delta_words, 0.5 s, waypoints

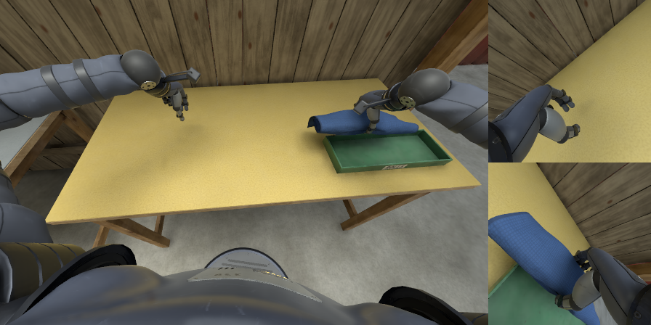R 398 389 432, 30 95 5, -9 -2 100, 66, tips 17 6 124, 21 87 126, 4 86 125, -13 84 122, -28 82 109. L -210 381 467, 0 100 0, 8 0 -100, 34, tips 15 -22 125, 24 -72 125, 6 -72 125, -10 -40 66, -21 -39 59. Base. Camera 1316, 0 83 56, 100 0 0

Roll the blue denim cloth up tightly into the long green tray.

R left 108 down 3 away 32 ccw 1 close 15t500527497i500487500m500492499r500497500l500500500 L right 0 tipaway 0 open 1t500501501i499500500m500500500r500500500l500500500 B500500500
